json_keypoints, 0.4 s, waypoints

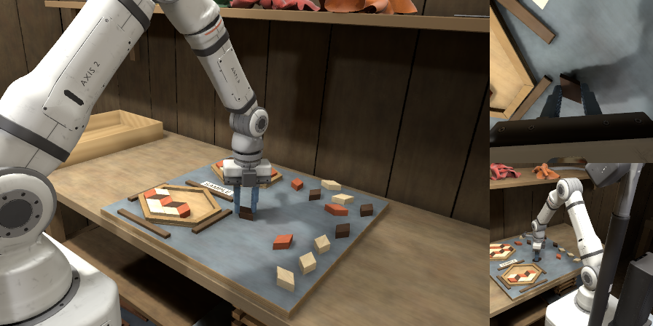R 561 -53 43, 1 0 -100, 71 -70 1, 30. Base. Camera -115 -536 495, 75 55 -37, 60 -80 4
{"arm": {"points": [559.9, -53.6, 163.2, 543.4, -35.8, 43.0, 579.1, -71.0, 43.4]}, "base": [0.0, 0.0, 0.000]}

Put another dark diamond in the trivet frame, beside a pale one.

{"arm": {"points": [560.2, -53.6, 171.9, 554.3, -46.2, 51.8, 568.8, -60.5, 52.0]}, "base": [0.5, 0.0, 0.000]}
